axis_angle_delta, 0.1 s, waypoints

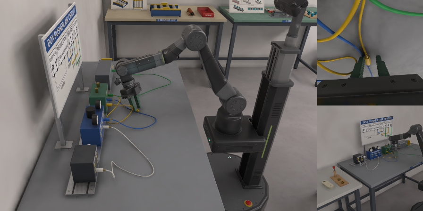R 580 32 20, -28 21 -94, -60 -80 0, 29. Base. Camera 559 1241 791, -7 -84 -53, -100 6 3

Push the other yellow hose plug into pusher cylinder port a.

position: -0.1 -0.1 0.0; gripper: 0.0
base: 0.0 0.0 0.0
